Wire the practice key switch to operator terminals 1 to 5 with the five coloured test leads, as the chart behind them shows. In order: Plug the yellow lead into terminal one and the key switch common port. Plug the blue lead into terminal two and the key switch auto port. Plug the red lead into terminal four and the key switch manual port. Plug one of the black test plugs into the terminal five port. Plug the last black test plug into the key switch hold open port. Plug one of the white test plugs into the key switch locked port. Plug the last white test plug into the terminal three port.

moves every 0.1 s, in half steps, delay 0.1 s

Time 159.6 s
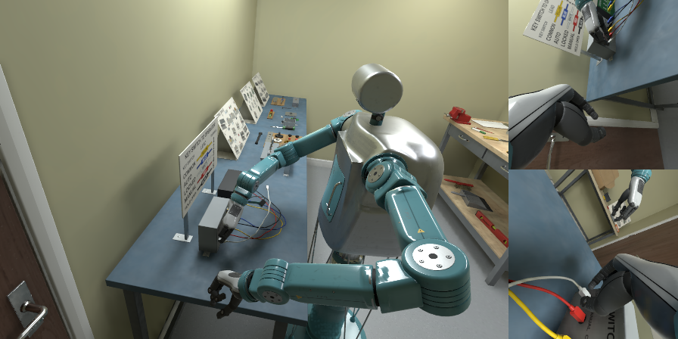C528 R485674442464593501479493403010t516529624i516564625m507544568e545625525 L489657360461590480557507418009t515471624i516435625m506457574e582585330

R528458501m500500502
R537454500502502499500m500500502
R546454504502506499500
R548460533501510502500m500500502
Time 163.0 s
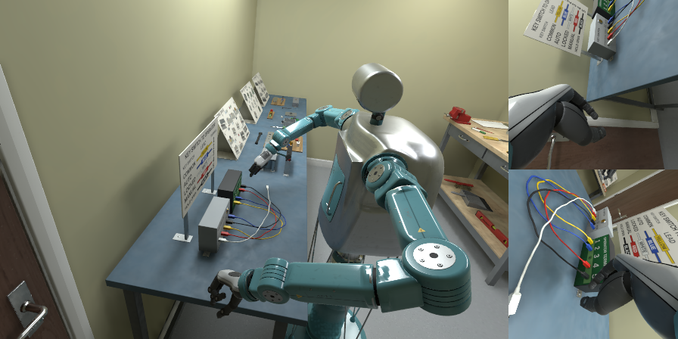C528 R511666550461590519445493417010t515529625i516564625m506543574e599599597 L489655360461590480557507418009t515471624i516435625m506457574e582584330

R502444499e510464497 L500444500e506458499
R500448500e507464496 L500450500e504460500
R500454500e505464497 L500454500e503460501
R500458500e504466495 L500456500e503462501
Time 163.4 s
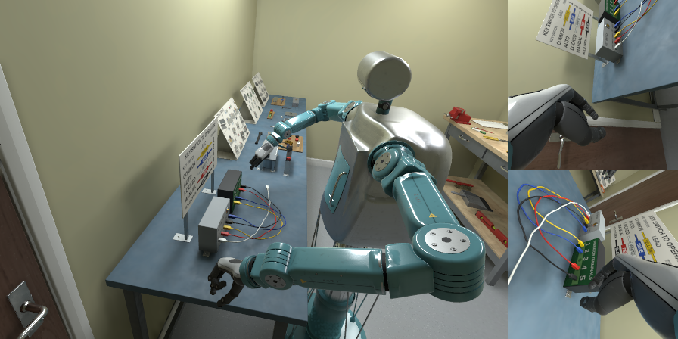C528 R511655550460590519445493417010t515529625i516564625m506543574e601592597 L489645360461590480557507418009t515471624i516435625m506457574e583575330

R498462501e504468495 L500462500e503466501
R500476500e502478495 L498476501e500476500
Re502494495
hold
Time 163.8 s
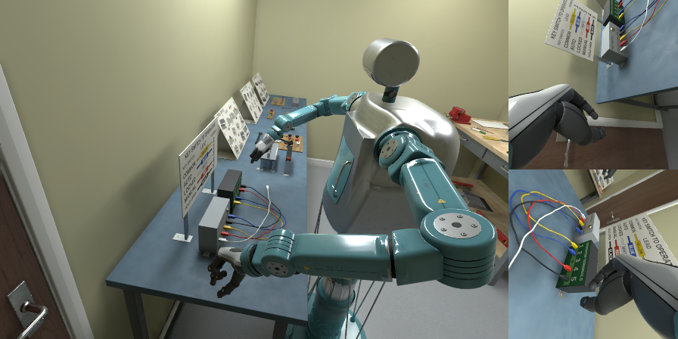C528 R511647550460590519445493417010t515529625i516564625m506543574e602586596 L489637360461590480557507418009t515471624i516435625m506457574e583568330

hold
hold
hold
R508506502499506498500
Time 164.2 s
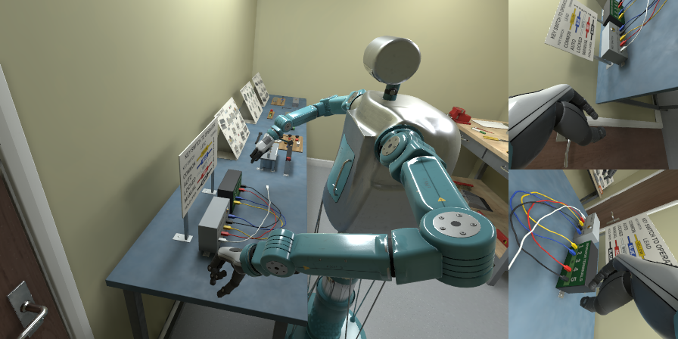C528 R511647550461590519445493417010t515529625i516564625m506543574e602586595 L489637360461590480557507418009t515471624i516435625m506457574e583568330

R515514503499516498500
R525522504500524500500
R532526505500530500500
R537530505500534500500
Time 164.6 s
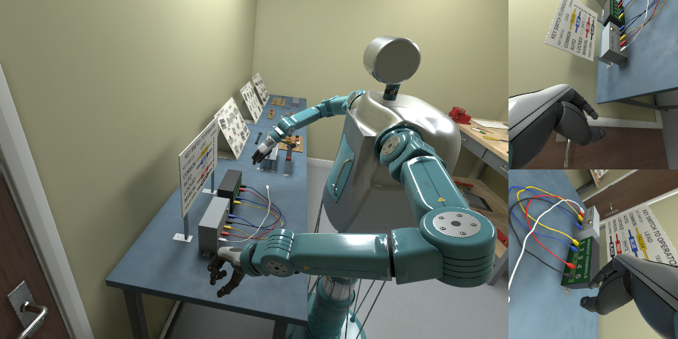C528 R515651551464590523435494424010t515529625i516564625m506543574e604587595 L489637360461590480557507418009t515471624i516435625m506457574e583568330

R539532504500536500500
R537532505500538500500
R535532506500538500500
R532534505500538500500
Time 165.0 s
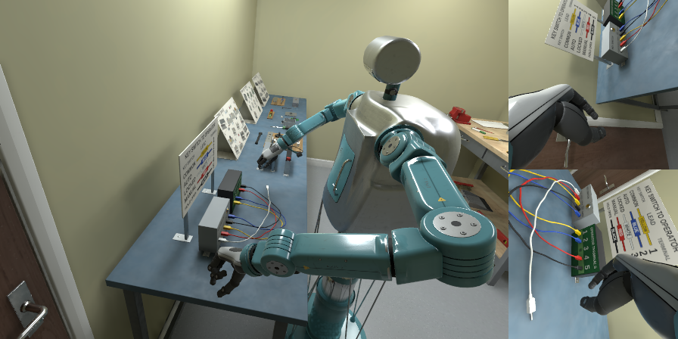C528 R523657552471590532417494444010t515529625i516564625m506543574e610591594 L489637360461590480557507418009t515471624i516435625m506457574e583568330

R528536505500538500500
R523540504500538500500
R518542504500536500500
R513542502500534500500e504552470
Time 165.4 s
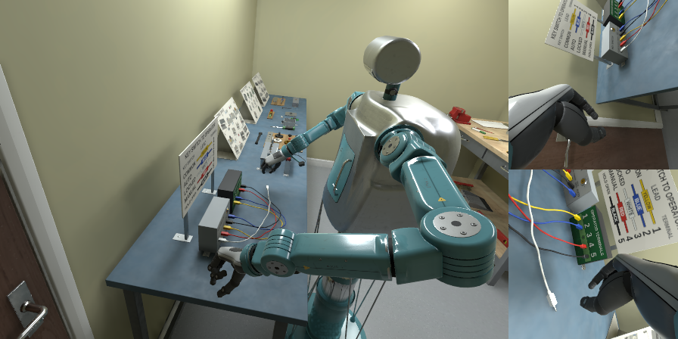C528 R529665554481591538405493468010t515529625i516564625m506543574e614600590 L489637360461590480557507418009t515471624i516435625m506457574e583568330

R507540501500530500500
R502536499500526500500
R500530500500522500500
R500522500502516499500
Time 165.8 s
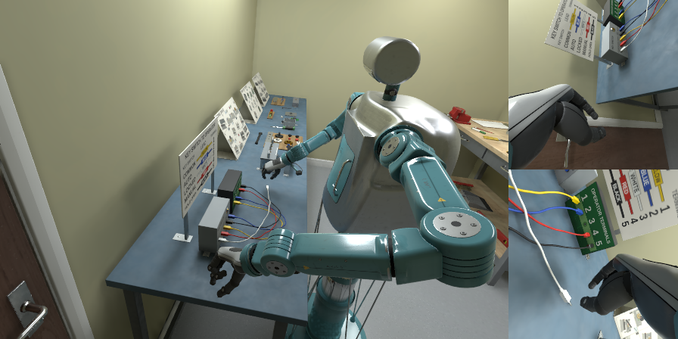C528 R531673554489591540401493489010t515529625i516564625m506543574e615611584 L489637360461590480557507418009t515471624i516435625m506457574e583568330

R499516498502512499500
R499508498500506500500
R500502500
hold
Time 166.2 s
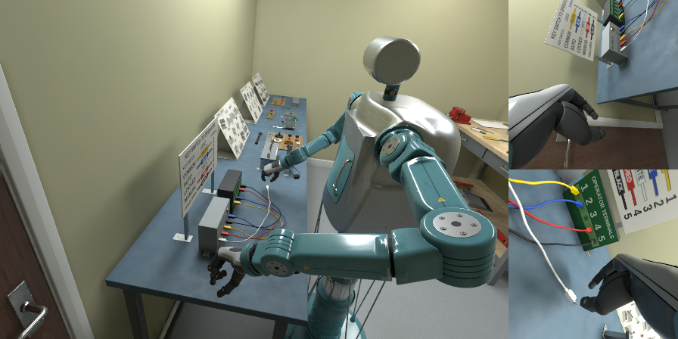C528 R531676554492591541400493496010t515529625i516564625m506543574e614615580 L489637360461590480557507418009t515471624i516435625m506457574e583568330

hold
hold
R500516500
R502532499
R502542499
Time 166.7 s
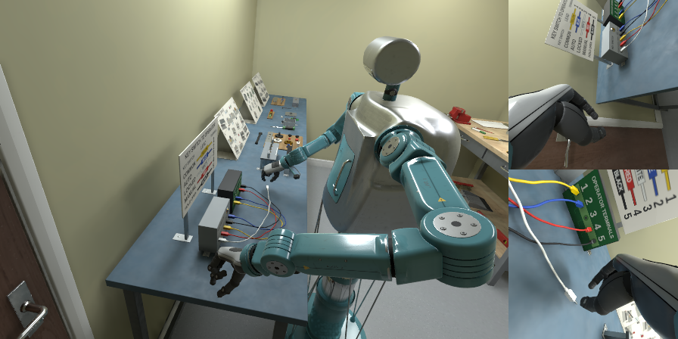C528 R531677554492591541400493495010t515529625i516564625m506543574e614615579 L489637360461590480557507418009t515471624i516435625m506457574e583568330

R500540500501498502500
R500532500
R502522499500500500500
R499512498
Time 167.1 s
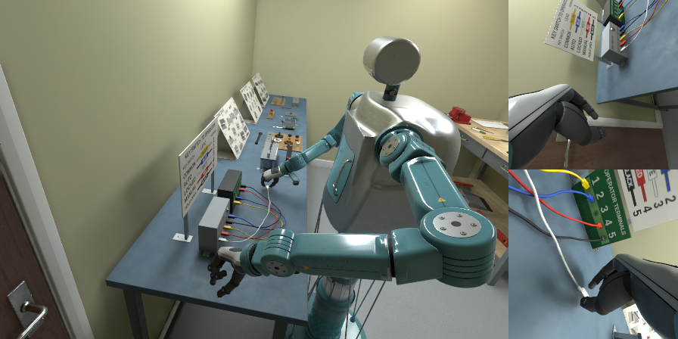C528 R531685554491590542400493495010t515529625i516564625m506543574e615618577 L489637360461590480557507418009t515471624i516435625m506457574e583568330

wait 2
R501502502
Rt501501500
Rt501506500i500496500
hold
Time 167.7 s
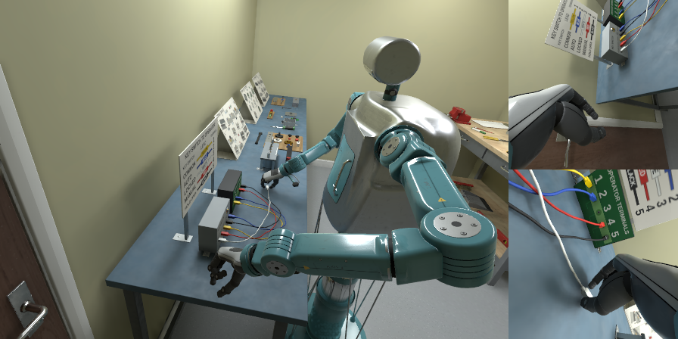C528 R531686554492591542400493495010t514529625i516564625m506543574e615619576 L489637360461590480557507418009t515471624i516435625m506457574e583568330

Rt501506500i500496500
Rt501506500i500496500
Rt501506499i500496500
Rt501506499i500495500
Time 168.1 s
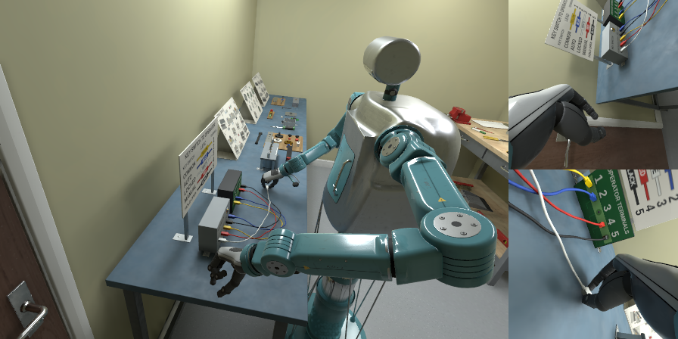C528 R531686554492591542400493495001t514535625i516559625m506543574e615619576 L489637360461590480557507418009t515471624i516435625m506457574e583568330

Rt501504499i500497499
Rt501509497i501492497m500500497
Rt502513495i502488495
Rt502509497i502492497m500500497
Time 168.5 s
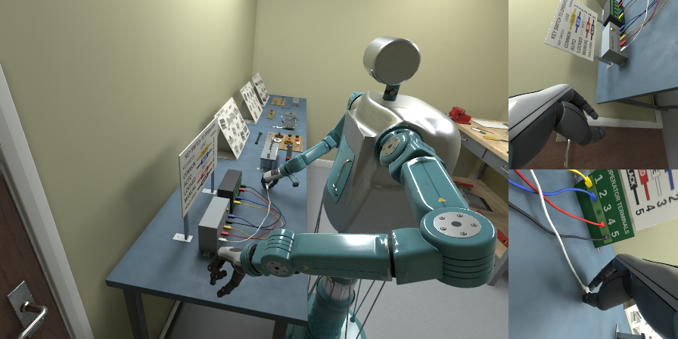C528 R531686554492591542400493495000t514537624i516558625m506544573e615619576 L489637360461590480557507418009t515471624i516435625m506457574e583568330

Rt501505498i501495498m500500497
Rm500500497
Rm500500497
Rm500500497
hold
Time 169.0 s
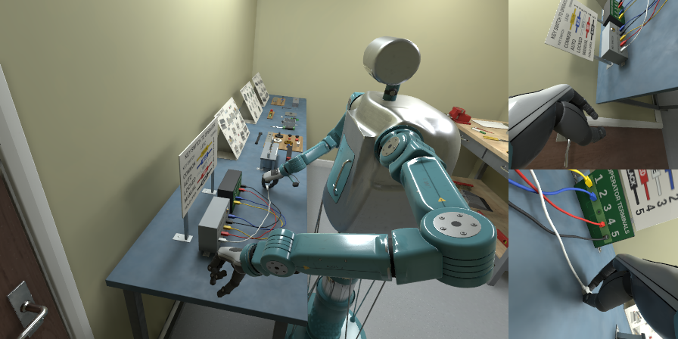C528 R531686554492590542400493495000t514537624i516558625m507544568e615619576 L489637360461590480557507418009t515471624i516435625m506457574e583568330

R500498500m500500497
R500488500500492500500
R500476500500484500500
R500462500500476500500
R501454497500468500500
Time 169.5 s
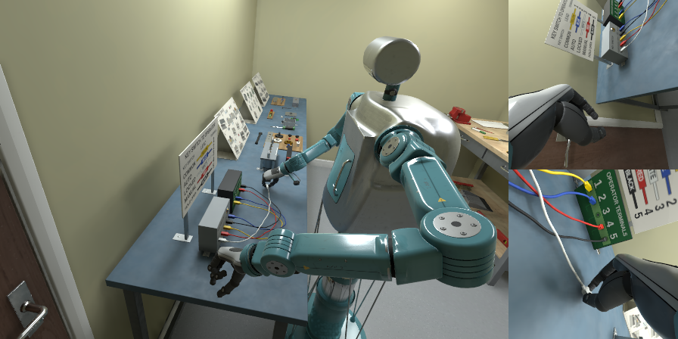C528 R531684554489590541401493490000t514536624i516558625m507544565e615617578 L489637360461590480557507418009t515471624i516435625m506457574e583568330

R499450494500464500500
R497454490500462500500
R494460485500462500500
R491464480498462501500t501506499
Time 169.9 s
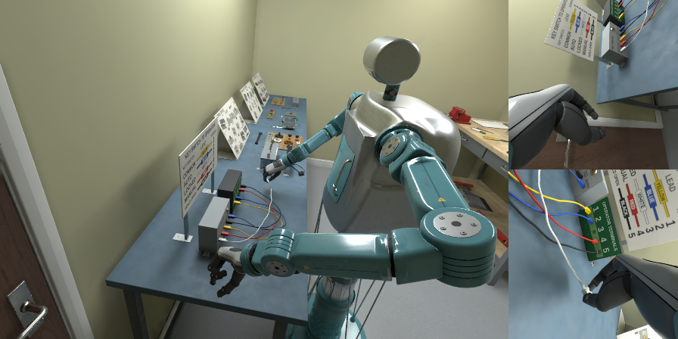C528 R530674553480590538406493466000t514536624i516558625m507544565e615606587 L489637360461590480557507418009t515471624i516435625m506457574e583568330

R490468474498462501500m500501500
R487474468500462500500
R482480464500462500500
R479486459500462500500
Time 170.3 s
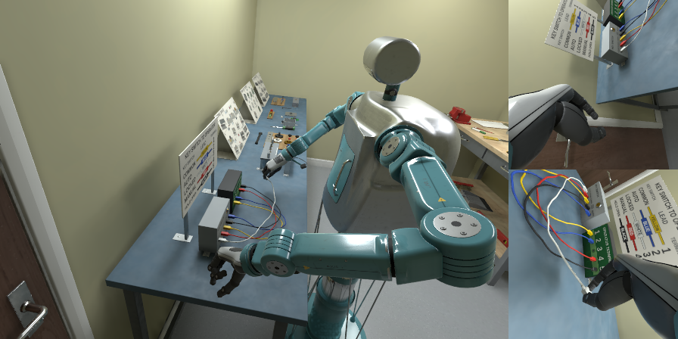C528 R528668547470590531419493442000t514537624i516558625m507545565e612598591 L489637360461590480557507418009t515471624i516435625m506457574e583568330

R477490455499462498500
R477492451499462498500
R476494449500462500500
R476496449500462500500
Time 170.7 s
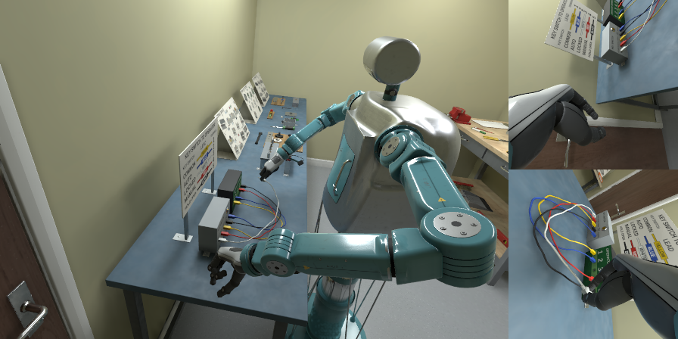C528 R523665537463590521438493422000t514537624i516558625m507545565e605597592 L489637360461590480557507418009t515471624i516435625m506457574e583568330

R475494450498462501500
R476496452498462501500
R476502456500462500500
R474506462499464498500e433478487
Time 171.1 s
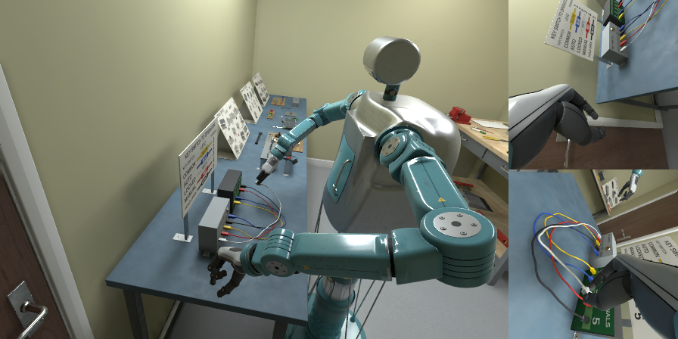C528 R518664527458590510461493408000t514537624i516558625m507545565e594596590 L489637360461590480557507418009t515471624i516435625m506457574e583568330

R468516467499470498500
R462526473500478500500
R463538482500486500500
R466540492
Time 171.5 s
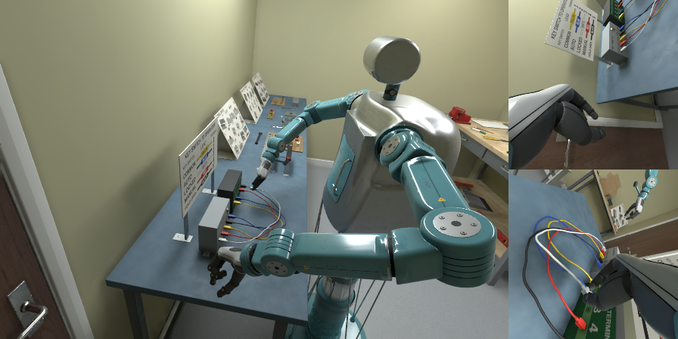C528 R511668519457590501482493402000t514537625i516558625m507545565e581594586 L489637360461590480557507418009t515471624i516435625m506457574e583568330

R471536498
R482528501
R490516503
hold
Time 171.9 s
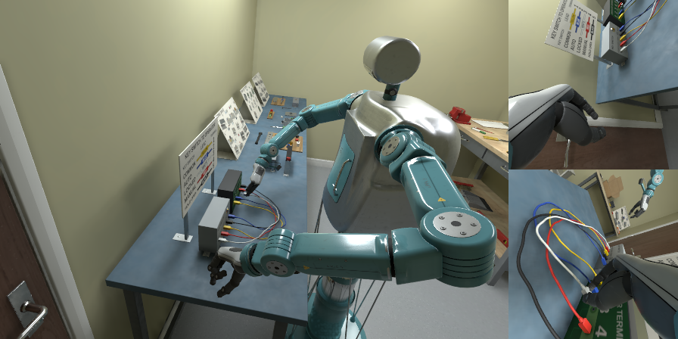C528 R505675518457590500484493401000t514537625i516558625m507545565e576598581 L489637360461590480557507418009t515471624i516435625m506457574e583568330

hold
hold
R497500502500502500500
R491500505501504502500
R489500504501504502500
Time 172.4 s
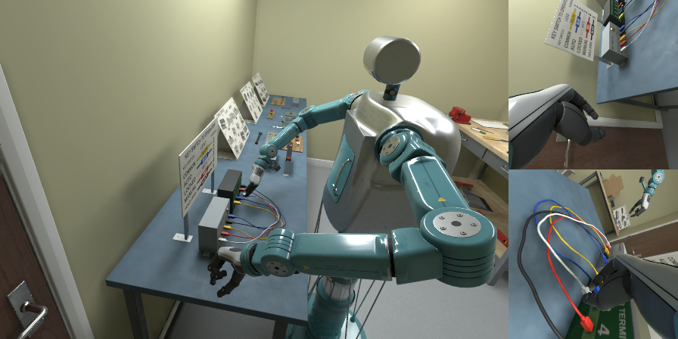C528 R504676519457590500484493402000t514537625i516558625m507545565e576598580 L489637360461590480557507418009t515471624i516435625m506457574e583568330

R490502503
R490500503500502500500
R492500502
R489500501
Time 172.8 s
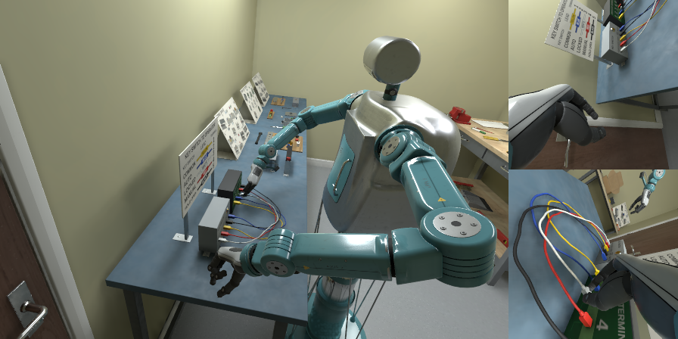C528 R502676519457590502482493402000t514537625i516558625m507545565e575599580 L489637360461590480557507418009t515471624i516435625m506457574e583568330

R491500500
R494500501
R496500500
hold
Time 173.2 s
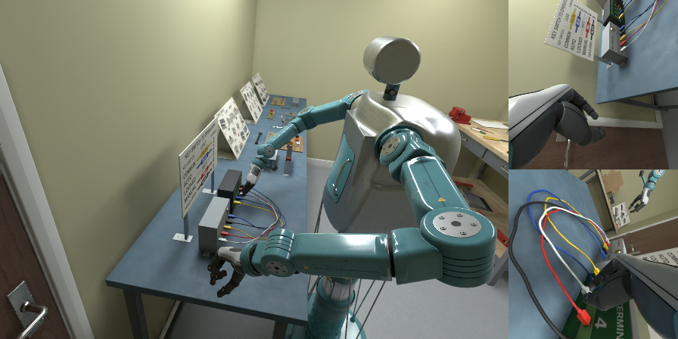C528 R501676520457590502482493402000t515537625i516558625m507545565e574599579 L489637360461590480557507418009t515471624i516435625m506457574e583568330

hold
hold
R495500503t501509497i501492498
R492500502499502503500t502513495i502489496m500500499
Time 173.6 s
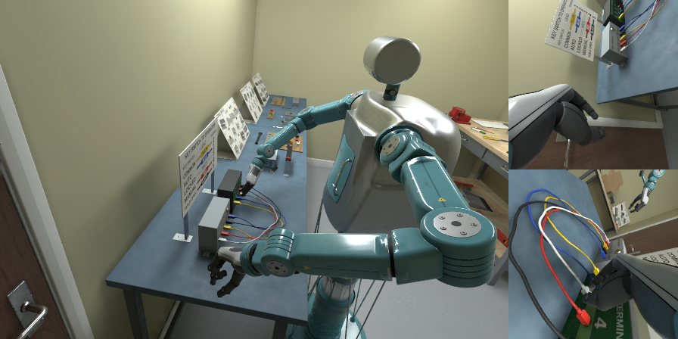C528 R500676519457590502482493402000t515537625i516558625m507545565e574599579 L489637360461590480557507418009t515471624i516435625m506457574e583568330

R489500501t501514495i502487495
R489500501501502502500t501516494i502484494m500500499
R489500504t501519493i503482493m500500499
R489502504500502500500t502521491i504479491
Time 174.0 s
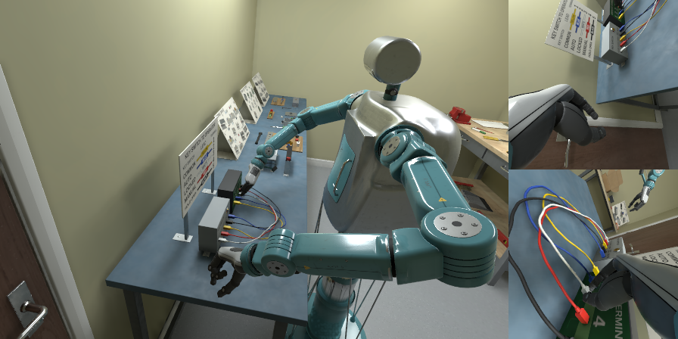C528 R499676520456590502481493402000t515538624i516558625m507545564e574599579 L489637360461590480557507418009t515471624i516435625m506457574e583568330

Rt502524490i504477490m500500499
R494500501t503526488i504474487
hold
hold
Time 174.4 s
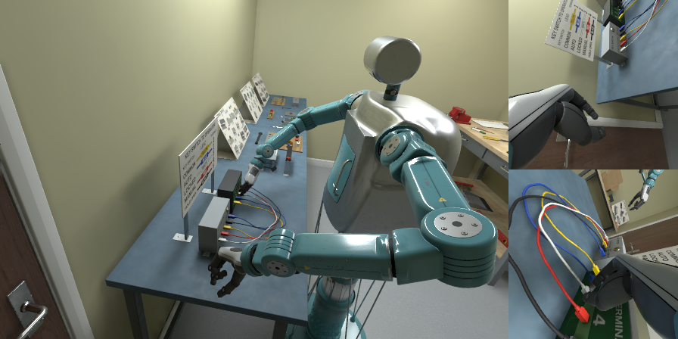C528 R499676520456590502480493402000t515538624i516558625m507545563e574600578 L489637360461590480557507418009t515471624i516435625m506457574e583568330

R490500503t504534482i506467481
R486500503t504536480i506465479
R482500505501502502500i507465479
R481500506
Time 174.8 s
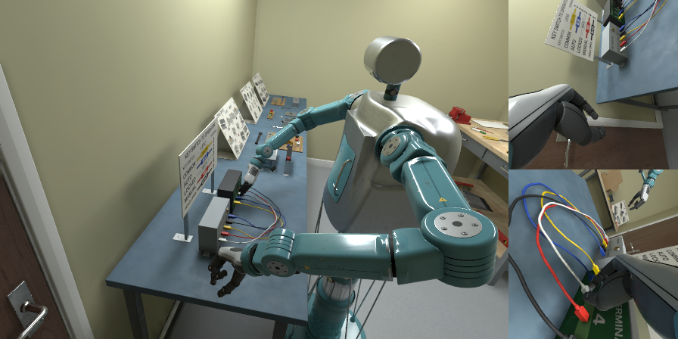C528 R498676520456590502480493402000t516539624i517558625m507545563e573600578 L489637360461590480557507418009t515471624i516435625m506457574e583568330

R481500506
R480500509
hold
R486500508
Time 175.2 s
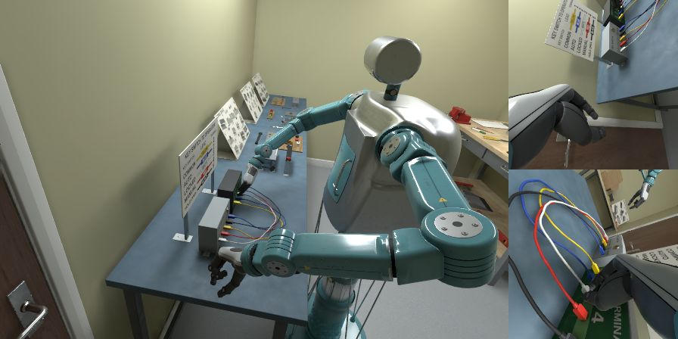C528 R497676520456590502480493402000t515539624i516558625m507545563e573600577 L489637360461590480557507418009t515471624i516435625m506457574e583568330

R484500509
R483498507
hold
R482498505
R481500503
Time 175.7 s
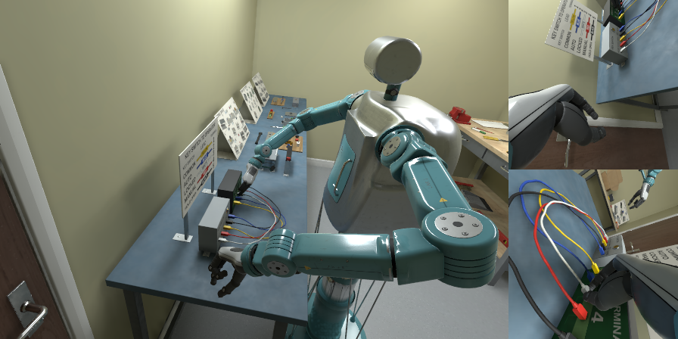C528 R497676520457590502480493402000t516539624i516558625m507545563e573600577 L489637360461590480557507418009t515471624i516435625m506457574e583568330

R480502504
R481502506t505536479
hold
R483500507
hold
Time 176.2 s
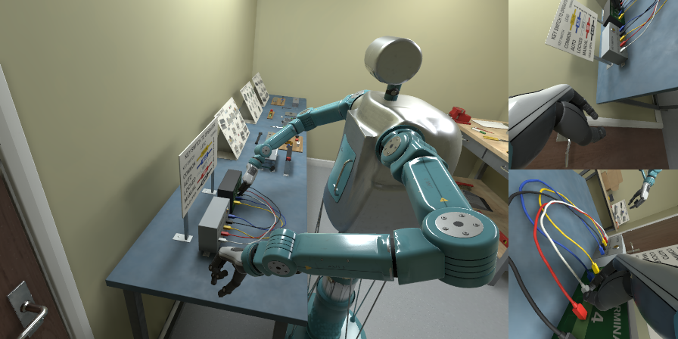C528 R497676520457590502480493402000t516539623i516557625m507545563e573600577 L489637360461590480557507418009t515471624i516435625m506457574e583568330

hold
hold
R487500505t502520492i503481492
R490500503t500499500i500499500
R494502501i500501500
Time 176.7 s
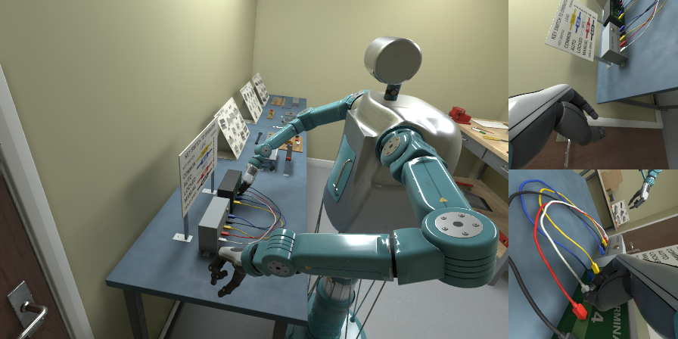C528 R497676520456590502480493402000t516539623i516558625m507545563e573600577 L489637360461590480557507418009t515471624i516435625m506457574e583568330

R498502501t500499500i500502500
R502502499t499499500i500501500
R503500498t500498500i500502500
R503494498t499489500i499509500m500499504
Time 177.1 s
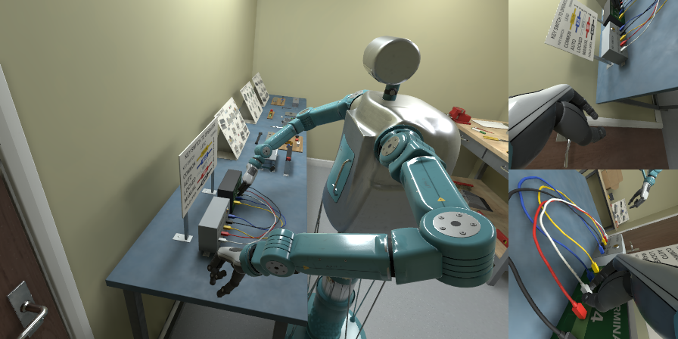C528 R496676520456590503480493402002t516536624i516561625m507545563e573600578 L489637360461590480557507418009t515471624i516435625m506457574e583568330

R504488500t499482500i499515500
R509476500t499481500i499518500m500498505
R515466498i500511500m500500506
R522460499t500491500m499500506
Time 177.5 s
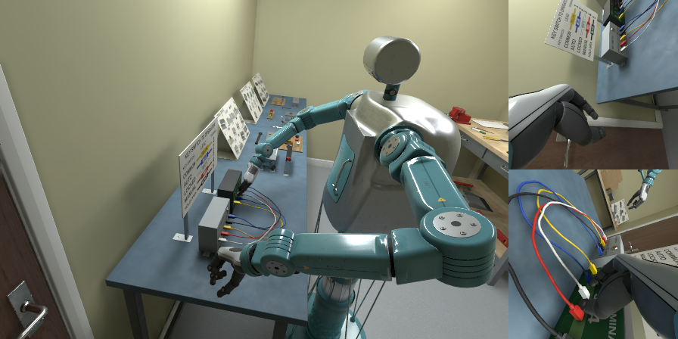C528 R498673520455589503480493402023t515522624i515575625m507543567e574598579 L489637360461590480557507418009t515471624i516435625m506457574e583568330

R529458498t500497500m499501505
R538452499500504500500
R547448502499508498500
R554438518499510498500
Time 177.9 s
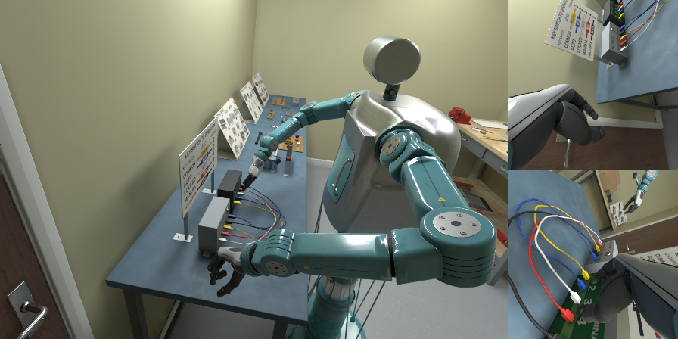C528 R503664520455589504479493403033t515513624i515580625m506544574e578594584 L489637360461590480557507418009t515471624i516435625m506457574e583568330

R556430540499510498500
R550432557500510500500
R539442563500508500500
R529454560499508498500
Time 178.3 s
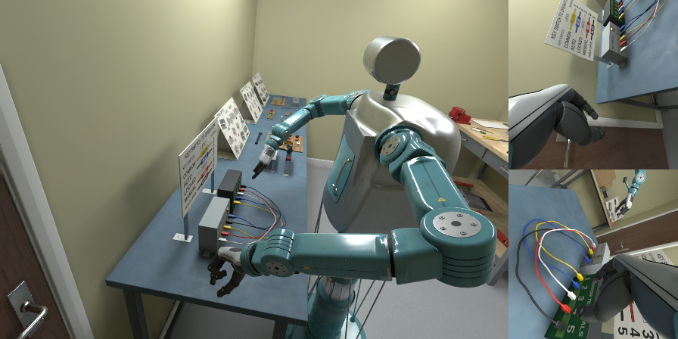C528 R514651527456590507472493404033t515514624i515580625m506544574e591585593 L489637360461590480557507418009t515471624i516435625m506457574e583568330

R522460552499506498500
R517470539499504498500
R510480526500504500500
R505490513
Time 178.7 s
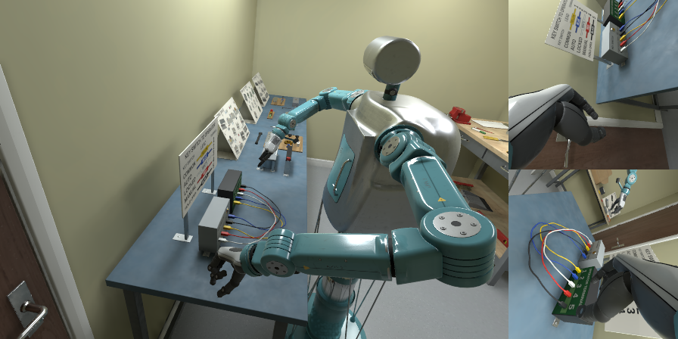C528 R520642538457590508467493406033t515514624i515580625m506544574e601577597 L489637360461590480557507418009t515471624i516435625m506457574e583568330

hold
R500500500
hold
hold
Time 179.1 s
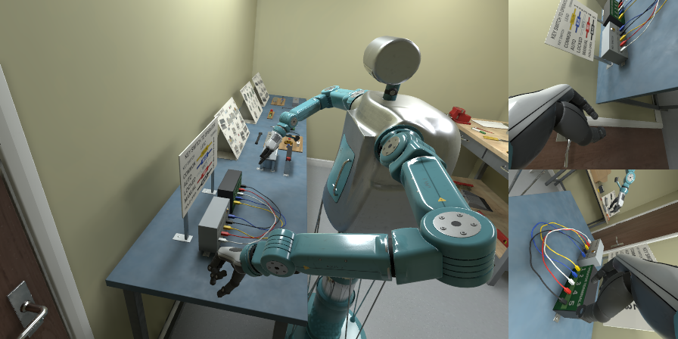C528 R520641540457590509466493406033t515514624i515580625m506544574e602575598 L489637360461590480557507418009t515471624i516435625m506457574e583568330

R500500500
hold
hold
hold
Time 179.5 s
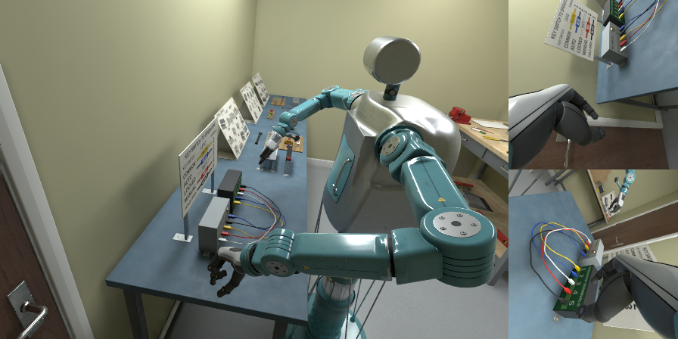C528 R520641540457590509466493406033t515514624i515580625m506544574e602575598 L489637360461590480557507418009t515471624i516435625m506457574e583568330

hold
hold
hold
hold
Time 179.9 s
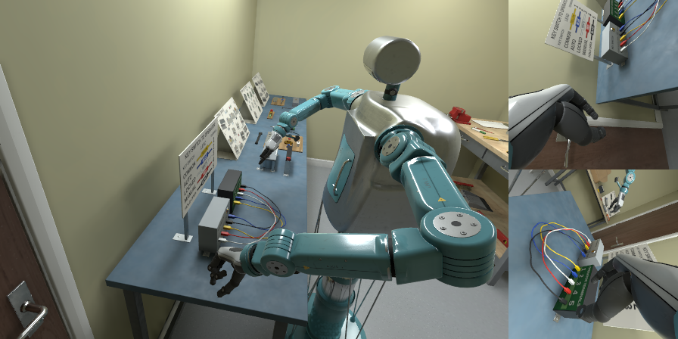C528 R520641540457590509466493406033t515514624i515580625m506544574e602575598 L489637360461590480557507418009t515471624i516435625m506457574e583568330

done
